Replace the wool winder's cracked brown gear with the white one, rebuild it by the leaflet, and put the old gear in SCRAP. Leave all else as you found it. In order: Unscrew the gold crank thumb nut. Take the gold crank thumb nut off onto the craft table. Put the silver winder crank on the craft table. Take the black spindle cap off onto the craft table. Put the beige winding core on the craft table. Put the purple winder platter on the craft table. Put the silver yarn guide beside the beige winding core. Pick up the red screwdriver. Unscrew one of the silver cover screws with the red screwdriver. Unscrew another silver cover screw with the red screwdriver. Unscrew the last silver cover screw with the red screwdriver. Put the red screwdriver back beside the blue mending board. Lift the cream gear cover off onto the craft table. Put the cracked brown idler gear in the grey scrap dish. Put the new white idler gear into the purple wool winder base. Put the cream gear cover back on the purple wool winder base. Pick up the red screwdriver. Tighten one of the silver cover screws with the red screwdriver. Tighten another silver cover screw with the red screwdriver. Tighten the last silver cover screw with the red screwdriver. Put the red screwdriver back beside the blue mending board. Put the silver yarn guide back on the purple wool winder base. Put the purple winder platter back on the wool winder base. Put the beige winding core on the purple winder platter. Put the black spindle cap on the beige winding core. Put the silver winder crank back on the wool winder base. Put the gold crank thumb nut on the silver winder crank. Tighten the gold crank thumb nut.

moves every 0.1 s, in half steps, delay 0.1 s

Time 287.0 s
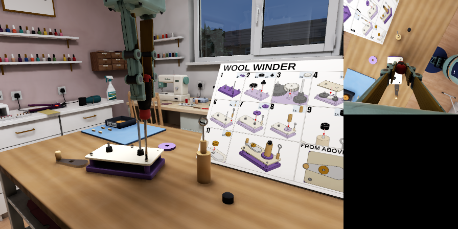C512 R483512375500600500453500412031e447336309

R498504498502584500500
R500504498502584502500
R498504498500584502500
R498504500500582500500
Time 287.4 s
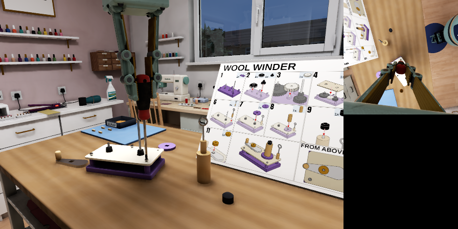C512 R482512374500600500410500456031e447335309

R498504500500582500500
R498504500500582500500
R498504500500578502500
R498504500500554500500
